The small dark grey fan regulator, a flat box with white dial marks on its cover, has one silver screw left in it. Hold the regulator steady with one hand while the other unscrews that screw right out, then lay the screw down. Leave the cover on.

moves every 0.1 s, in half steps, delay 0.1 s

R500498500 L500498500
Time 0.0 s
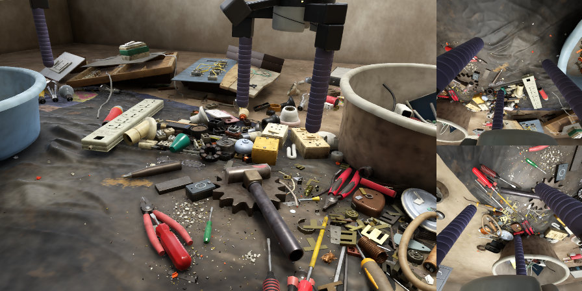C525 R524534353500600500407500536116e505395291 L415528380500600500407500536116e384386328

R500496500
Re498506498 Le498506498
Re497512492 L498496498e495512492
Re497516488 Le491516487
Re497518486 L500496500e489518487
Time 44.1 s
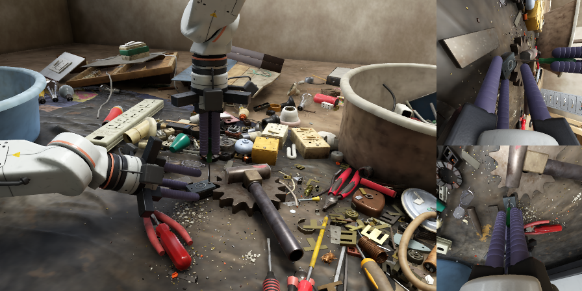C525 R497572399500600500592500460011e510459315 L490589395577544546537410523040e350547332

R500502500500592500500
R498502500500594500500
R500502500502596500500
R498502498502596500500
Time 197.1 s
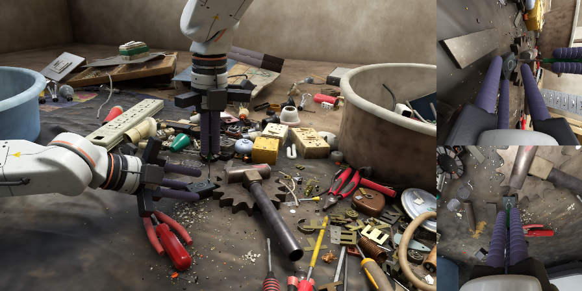C525 R497572399500600500599500487010e515464313 L490589395577544546538410523040e350547332

R500500498500454500500
R498500500500486500500
hold
hold
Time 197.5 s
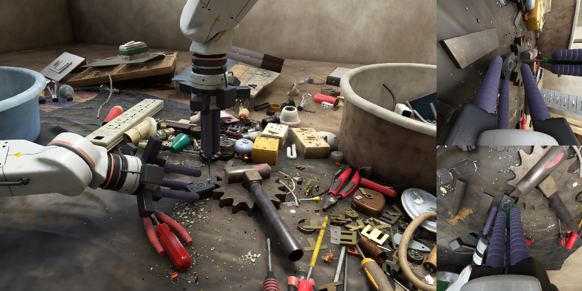C525 R497572399500600500597500524011e516466313 L490589395577544546538410523040e350547332

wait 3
R500500498
hold
hold
R500500500
hold
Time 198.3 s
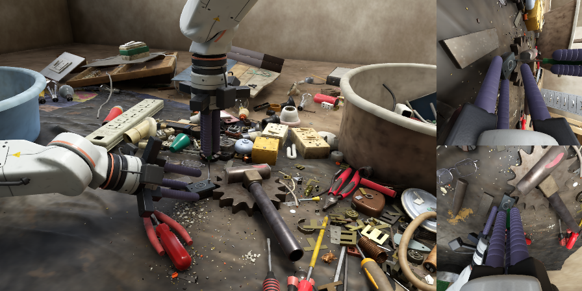C525 R497572399500600500597500524011e516466313 L490589395577544546538410523040e350547332

hold
hold
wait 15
R500500500500536500500
R500500500500574500500e492496503
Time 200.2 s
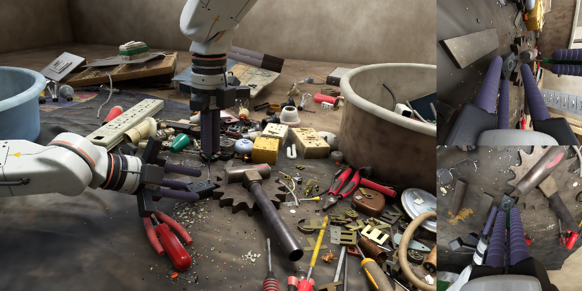C525 R497572399500600500598500520011e516466313 L490589395577544546538410523040e350547332

R500500498500586500500
R500500498500586500500
R498500500500586500500
R500500500500588500500
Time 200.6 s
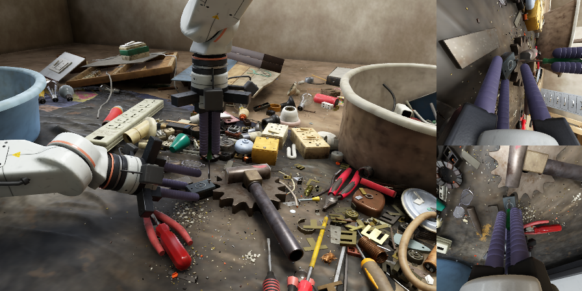C525 R497572399500600500590500457011e514463314 L490589395577544546538410523040e350547332

R500498500500590500500
R500498500500592500500
R500498500500590500500
R500498498500590500500
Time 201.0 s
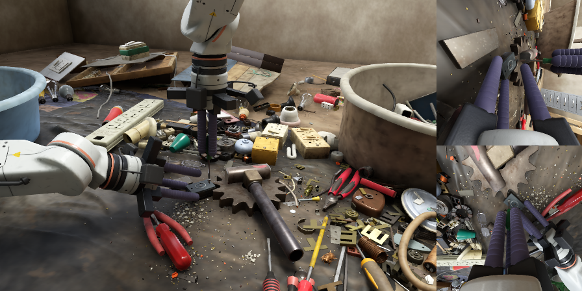C525 R497572399500600500534500406012e508457316 L490589395577544546538410523040e350547332

R500498500500592500500
R500498500500590500500e481494506
R500498500500590500500
R500498498500594500500
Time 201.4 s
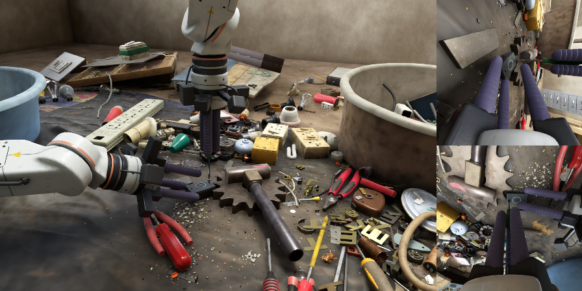C525 R497572399500600500474500403012e504455317 L490589395577544546538410523040e350547332

R500498500500594500500
R500498500500594500500
R500498500500594500500
R500498500500594500500
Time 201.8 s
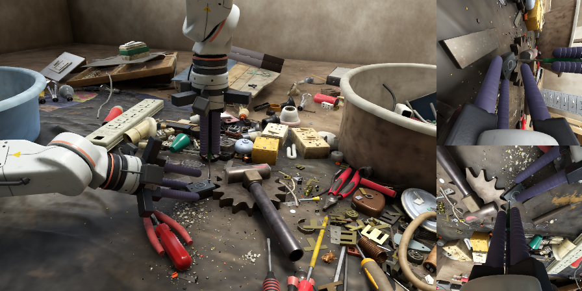C525 R497572399500600500412500453011e497452319 L490589395577544546538410523040e350547332

R500498498500594500500
R500498498500594500500
R500498500500594500500
R500498498500596498500
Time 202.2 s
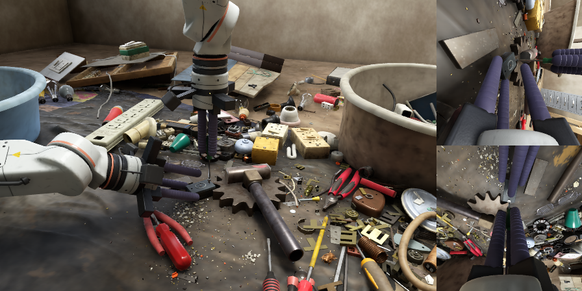C525 R497572399499600500403499523012e490450320 L490589395577544546538410523040e350547332

R500498500500594498500
R500498500500594500500
R500498500500594500500
R500498498500586500490
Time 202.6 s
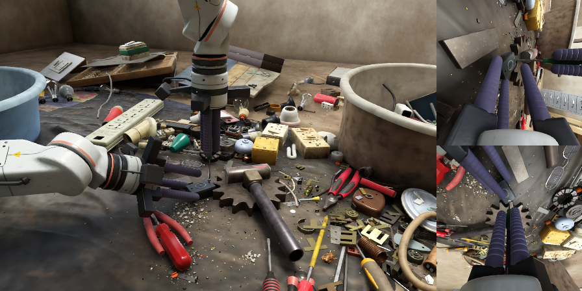C525 R497572399500600500435500576012e485449321 L490589395577544546538410523040e350547332

R500498500500552500500
R500498500500512500500
hold
R500500498500492500500
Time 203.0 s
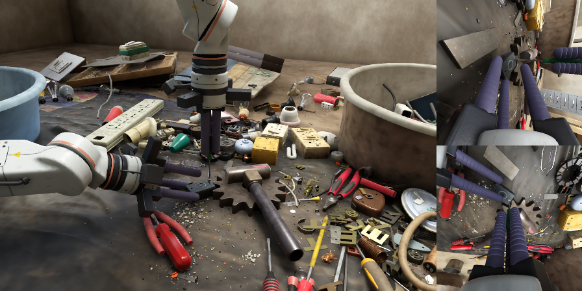C525 R497572399500600500461500592011e481450322 L490589395577544546538410523040e350547332

R500500500500460500500
R500498500500426500500
R500500498500410500500
R500500498500406500500
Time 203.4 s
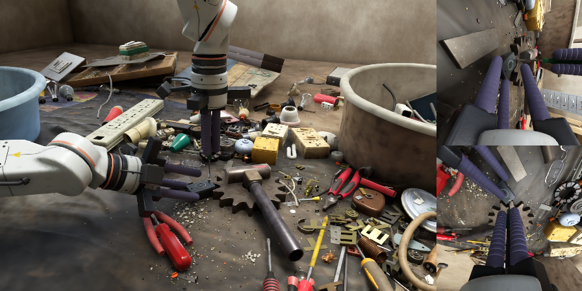C525 R497572399501600500430500571011e484450321 L490589395577544546538410523040e350547332

R498500498500404502500
R500500498500404502500
R500500500500404500500e539514495
R500500498498404498500
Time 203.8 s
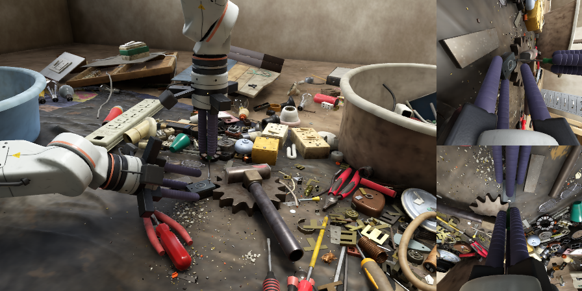C525 R497572399500600501400500507011e490450320 L490589395577544547538410523040e350547332

R500500498498404500500
R500500500500404500500
R500500498500406500500
R500500498498406500500
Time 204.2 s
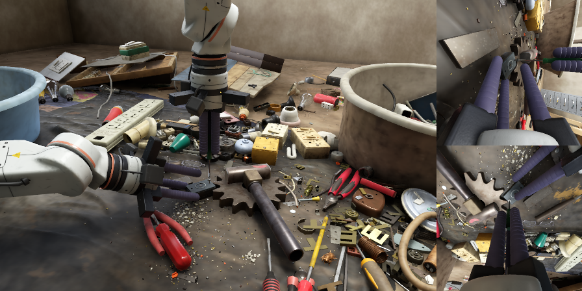C525 R497572399500600501427501432010e499452318 L490589395577544547538410523040e350547332

R500500500498404500500
R500500498500404500500
R498500498500406502500
R498500498500408502500
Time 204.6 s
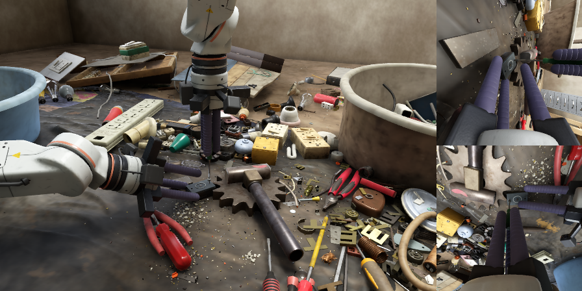C525 R497572399500600501489501401011e505455317 L490589395577544547538410523040e350548332

R498500498498408500500
R500500500500408500500e527526492
R500500500500408500500
R502500498500408500500
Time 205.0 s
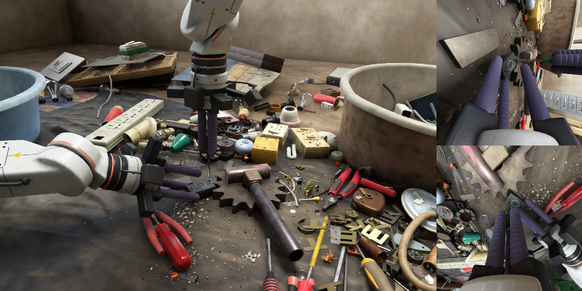C525 R497572399500600501548501412011e509458316 L490589395577544547538410523040e350548332

R500500498500408500500
R498500500500410500500
R500500498498412500500
R500500498498414500500e516530495
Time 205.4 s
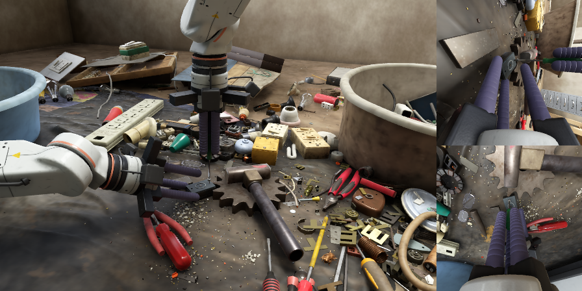C525 R497572399500600500596500471010e514463314 L490589395577544547538410523040e350548332

R498500498500412500500
R500500498500420500509
R498500500500452502500
hold
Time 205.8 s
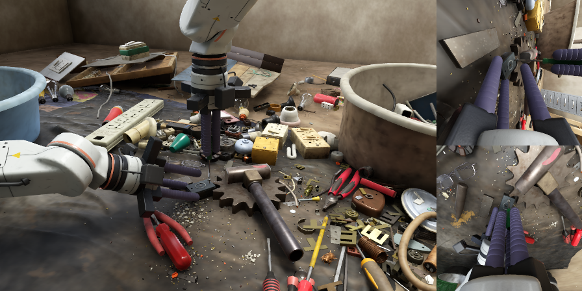C525 R497572399500600500598500521012e516466313 L490589395577544547538410523040e350547332

R500500500500498500500
hold
R500500498
hold
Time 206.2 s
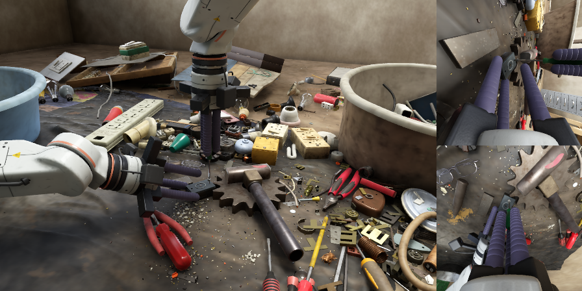C525 R497572399500600500597500524011e517466313 L490589395577544547538410523040e350547332

hold
hold
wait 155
R500500500500502500490
R500500500500506500500
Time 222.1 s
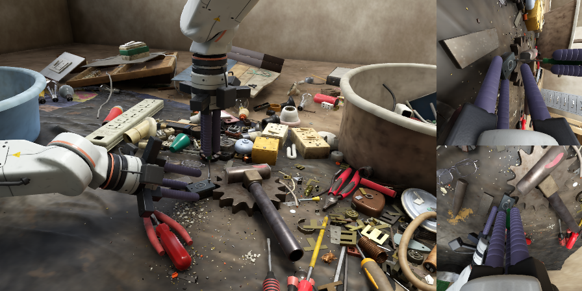C525 R497572399500600500597500524011e517466313 L490589395577544546538410523040e350547332

hold
hold
R500496500
R500490500
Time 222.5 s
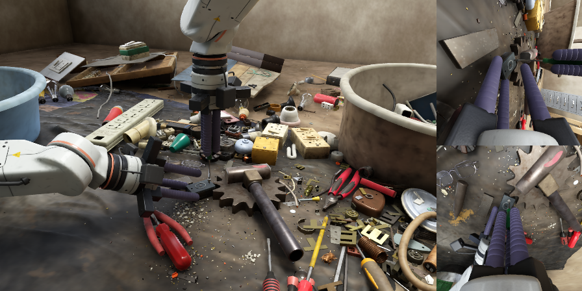C525 R497572399500600500598500521011e517466313 L490589395577544546538410523040e350547332

R500482496502502500500
R501476492504506502500
R503476486510512505500
R504480478515518507500
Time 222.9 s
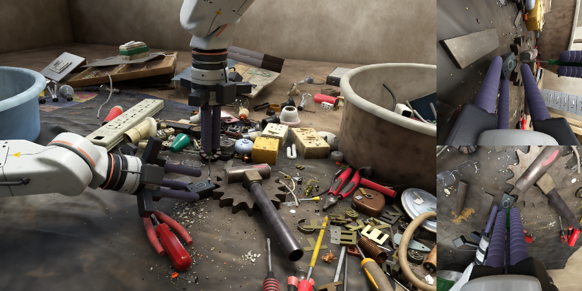C525 R497569398500600502598500519011e519463311 L490589395577544546538410523040e350547332

R507484470519522510500
R507486468521522510500e554472450
R507486468521524510500
R507490468521524510500
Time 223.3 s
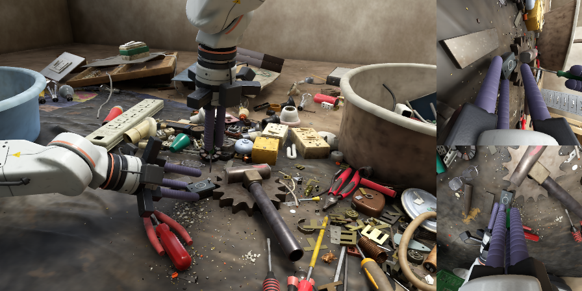C525 R498565393495599516600504504011e530455301 L490589395577544546538410523040e350547332

R505500470521524510500
R503512470519524510500
R502520472517522508500
R502524476517522508500
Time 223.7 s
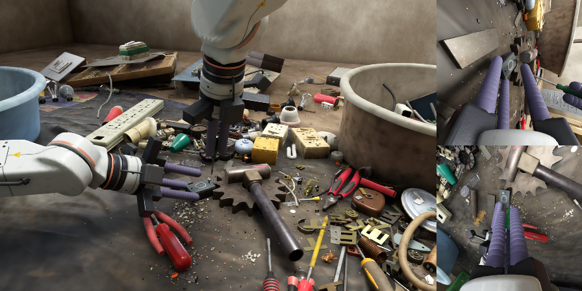C525 R499566385493593535598513485011e536446292 L490589395577544546538410523040e350547332

R502526476515520507500
R500522478513516507500
R500520480512514505500
R500520482512514505500
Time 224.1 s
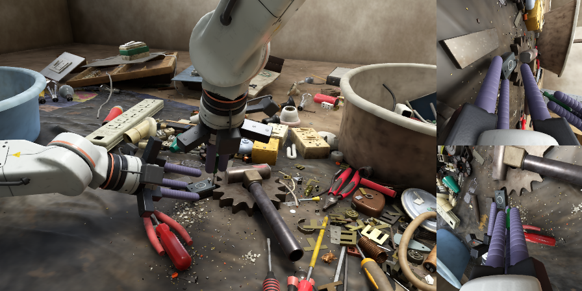C525 R499572380493589546594521473011e538447290 L490589395577544546538410523040e350547332

R499524484514514505500
R503530484512514505500
R503530490508510503500
R500528496
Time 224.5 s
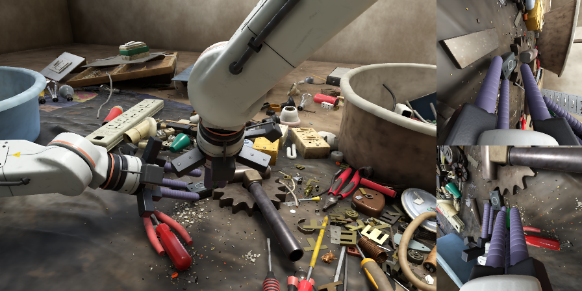C525 R500577377495585553590526466011e545457284 L490589395577544546538410523040e350547332

R500522500
R500514500502500500509
hold
hold
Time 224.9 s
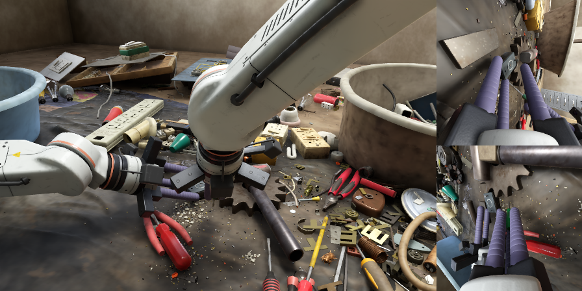C525 R500582377495584554590527465011e547463284 L490589395577544546538410523040e350547332

R500502496
R501506492
R501510488
R502516482
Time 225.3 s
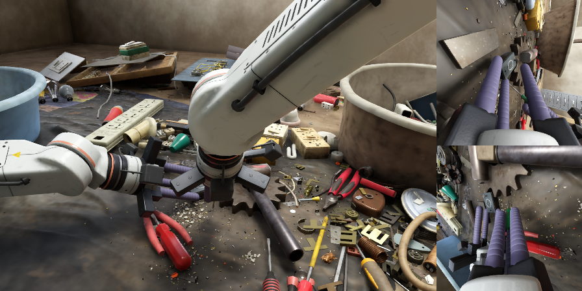C525 R500583376495583555590528465012e547464283 L490589395577544546538410523040e350547332

R502524478
R504530476
R502536478
R502538482
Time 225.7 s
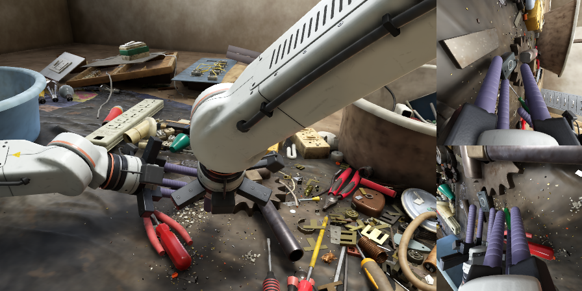C525 R500587372495582557590528466015e550470279 L490589395577544546538410523040e350547332

R499538486
R499538490
R498528496494500499500 L502508500
R496518498494500499510
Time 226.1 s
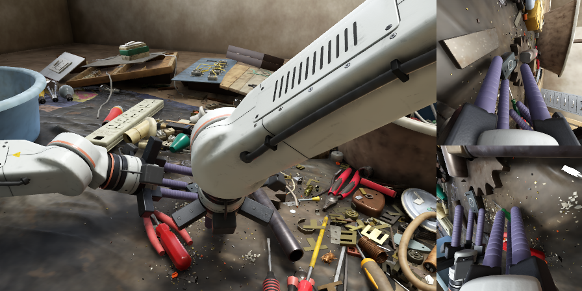C525 R501593369496583556590528465015e551474279 L490589395577544546538410523040e350547332

R496508500496500500508
hold
hold
hold
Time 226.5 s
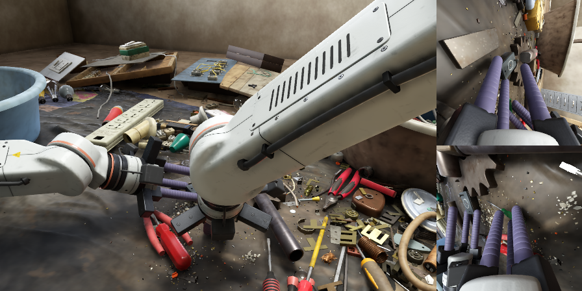C525 R500594369496583555589527465023e550474280 L490589395577544546538410523040e350547332

R500500502 L500508500
hold
hold
hold
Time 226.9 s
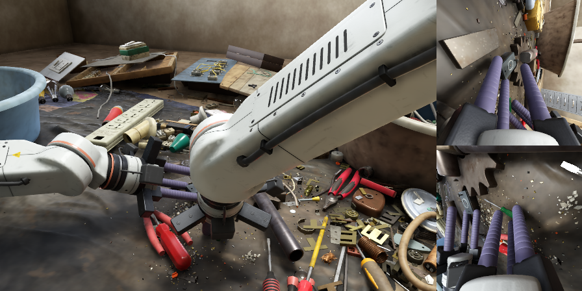C525 R500594369496584554590527465023e550473281 L490589395577544546538410523040e350547332

hold
hold
hold
hold
R500488500
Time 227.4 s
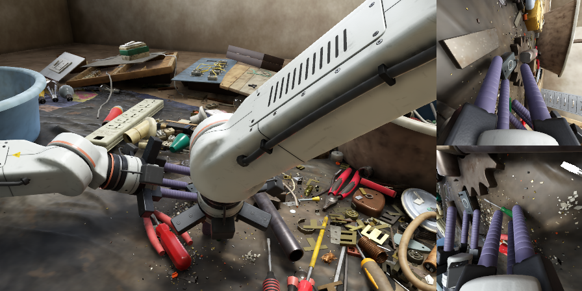C525 R500594369496584554590527465023e550473281 L490589395577544546538410523040e350547332

R500474498
R500458496500498500500e507472487
R500448500502494500497e507464485 Le507504493
R498452518504486502500e501462494
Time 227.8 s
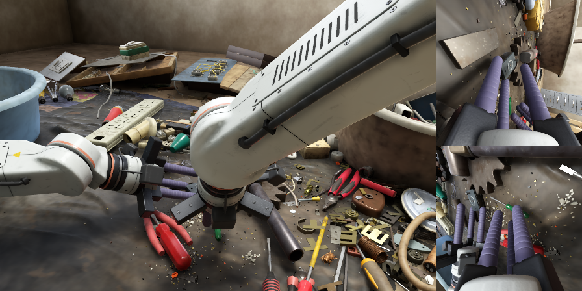C525 R501586369495583555590528467021e551467278 L490589395577544546538410523040e350547331

R497466536506476503500
R500478550508470503500
R497486558508466503500
R497488560510464503500
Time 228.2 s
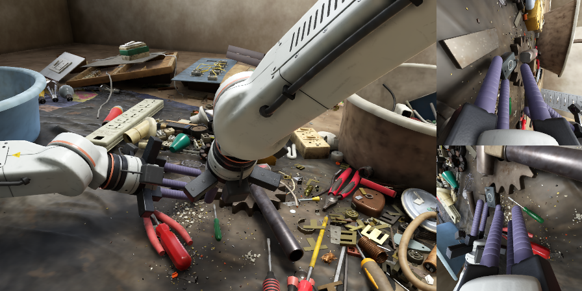C525 R500581377483581557594530485020e549462280 L490589395577544546538410523040e350548331

R497488560510464503497
R497496556508468503500
R493502556508476503500
R490518547504486502500
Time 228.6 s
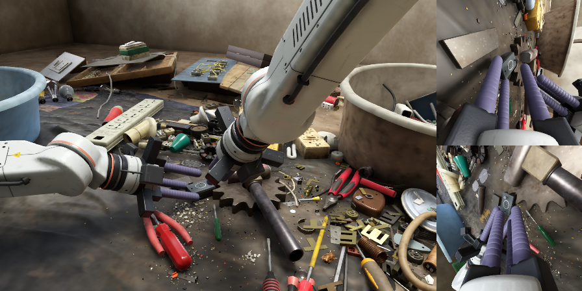C525 R499580390467576555594532511017e538456293 L490589395577544546538410523040e350548331

R488528541502494500500
R489526529
R492516519
R497506510
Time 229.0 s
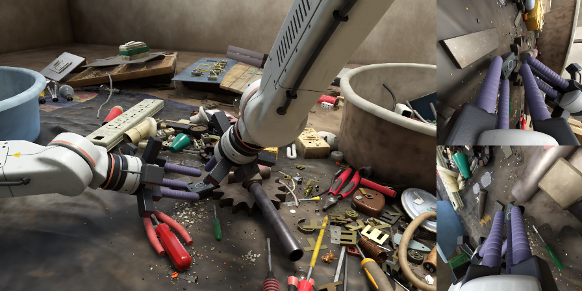C525 R497586398464576555593533516017e531461301 L490589395577544546538410523040e350548331

R500502502
hold
hold
hold
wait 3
